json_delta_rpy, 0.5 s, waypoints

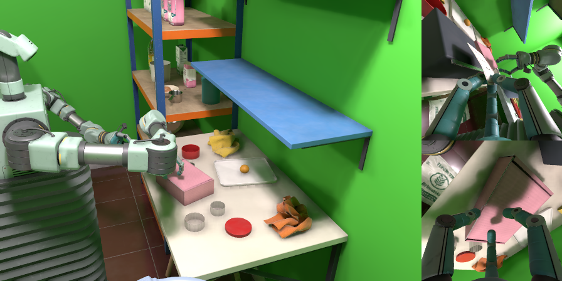R 510 -57 101, 28 7 -96, 93 22 29, 47, tips 0 -32 147, 27 15 147, -27 15 147. L 422 198 104, 60 -80 -3, 2 -2 100, 0, tips 0 9 146, 6 -3 146, -6 -3 146. Base. Camera 133 -1230 846, 38 81 -44, 91 -42 1

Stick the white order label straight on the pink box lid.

{"right": {"position": {"x": 0.0, "y": -0.1, "z": 0.1}, "thumb": {"thumb_x": 0.0, "thumb_y": 0.2, "thumb_z": 0.0}, "index": {"index_x": -0.1, "index_y": -0.2, "index_z": 0.1}, "middle": {"middle_x": -0.1, "middle_y": 0.2, "middle_z": 0.0}}, "left": {"position": {"x": 0.2, "y": 0.0, "z": 0.0}, "thumb": {"thumb_x": 0.0, "thumb_y": -8.0, "thumb_z": -4.1}, "index": {"index_x": -9.3, "index_y": 5.3, "index_z": -6.2}, "middle": {"middle_x": 10.4, "middle_y": 5.2, "middle_z": -6.6}}, "base": {"forward": -0.1, "left": 0.0, "turn_left": 0.0}}
